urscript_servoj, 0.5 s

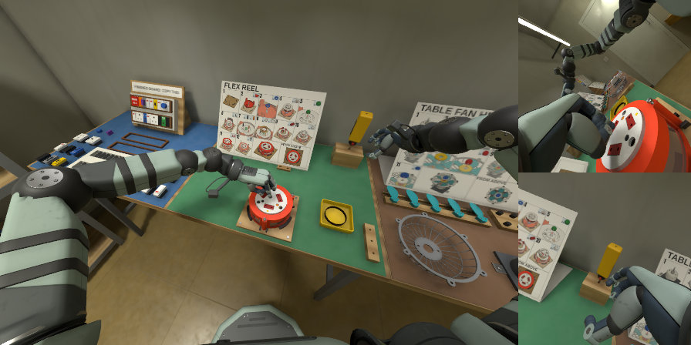R joints 139 74 67 105 67 5 -21, 534 -365 187, 29 40 -87, 87 -49 7, 39, tips 13 4 96, 12 75 97, 5 36 62, -8 34 55. L joints 106 30 65 94 2 -43 -95, 446 -56 89, -13 -49 -86, 23 83 -50, 0, tips 18 -37 68, 15 -39 104, 5 -36 62, -9 -34 56. Torso joints 638. Base. Camera 134 -6 520, 69 -4 -72, -6 -100 0
servoj([2.4254, 1.2856, 1.1734, 1.8302, 1.1694, 0.0808, -0.3698]) # right
rq_move(132) # right
set_thumb([0.013, 0.004, 0.096]) # right
set_index([0.012, 0.075, 0.097]) # right
set_middle([0.005, 0.036, 0.062]) # right
set_ring([-0.008, 0.034, 0.055]) # right
servoj([1.8452, 0.5161, 1.1319, 1.6430, 0.0288, -0.7473, -1.6523]) # left
rq_move(255) # left
set_thumb([0.018, -0.037, 0.068]) # left
set_index([0.015, -0.039, 0.104]) # left
set_middle([0.005, -0.036, 0.062]) # left
set_ring([-0.009, -0.034, 0.056]) # left
set_torso([0.638])
set_base([0.000, 0.000, 0.0000])

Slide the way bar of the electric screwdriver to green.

servoj([2.4410, 1.2086, 1.1553, 1.7188, 1.2752, 0.1420, -0.1776]) # right
rq_move(131) # right
set_thumb([0.013, 0.003, 0.096]) # right
set_index([0.013, 0.074, 0.096]) # right
servoj([1.8462, 0.5164, 1.1325, 1.6442, 0.0293, -0.7470, -1.6517]) # left
set_index([0.014, -0.041, 0.105]) # left
set_base([0.000, 0.000, 0.0002])
